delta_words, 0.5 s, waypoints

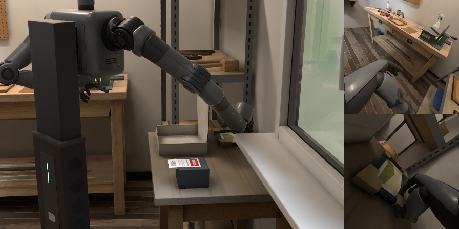R 336 675 1956, 27 95 16, 6 -18 98, 20, tips 15 19 123, 25 66 125, 6 45 63, -14 43 56. L -372 511 2194, 52 68 52, 84 -30 -45, 96, tips 17 13 122, 29 -106 123, 6 -107 125, -18 -107 121. Base. Camera 699, 0 27 96, 100 0 0

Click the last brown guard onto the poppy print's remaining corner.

R right 7 up 26 away 13 tipaway 0 open 6t502498500i501510500m500499511r500497510 L right 0 B500500500
